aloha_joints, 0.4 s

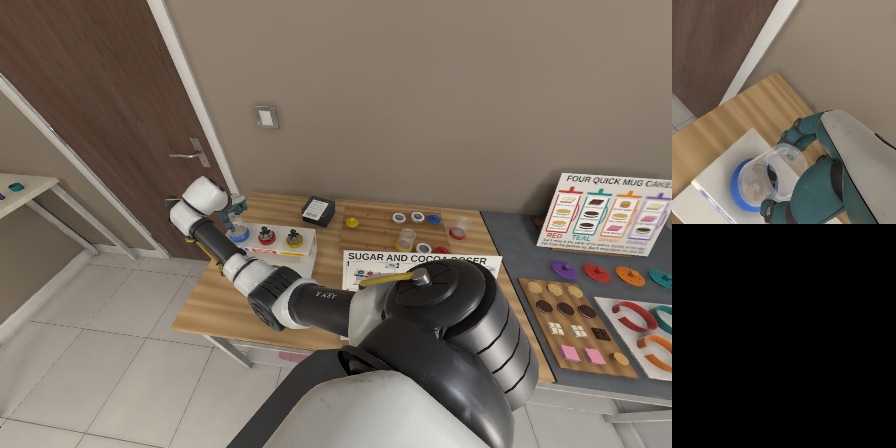R joints 44 -8 63 -31 -79 43, 643 -228 216, 0 1 -100, 76 -65 -1, 50, tips 14 14 124, 24 80 125, 6 80 125, -10 40 60, -21 39 55. Torso joints 455. Base. Head -49 47. Camera 45 -62 757, 45 -51 -73, -75 -66 0
[0.760, -0.133, 1.098, -0.535, -1.383, 0.754, 0.52, 0.014, 0.014, 0.124, 0.024, 0.080, 0.125, 0.006, 0.080, 0.125, -0.010, 0.040, 0.060, -0.021, 0.039, 0.055, 0.455, 0.000, 0.000, 0.000, -0.854, 0.818]

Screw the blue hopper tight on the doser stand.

[0.997, -0.172, 0.602, -0.737, -1.559, 1.505, 0.38, 0.016, 0.024, 0.123, 0.023, 0.074, 0.125, 0.006, 0.074, 0.124, -0.010, 0.041, 0.057, -0.021, 0.041, 0.052, 0.455, 0.000, 0.000, 0.000, -0.854, 0.817]
